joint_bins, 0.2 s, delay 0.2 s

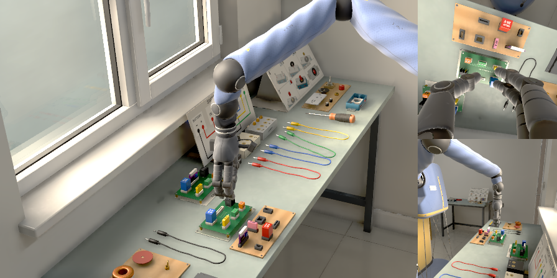R joints 112 31 -117 105 -70 16 63, 751 -135 128, -2 3 -100, -17 98 3, 27, tips 0 -25 177, 15 25 179, -15 24 178. Torso joints 592. Camera 14 1255 1110, 44 -77 -46, -88 -47 -6

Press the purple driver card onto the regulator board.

129 119 124 136 135 130 61 46 128 128 128 128 128 128 128 128 128 127
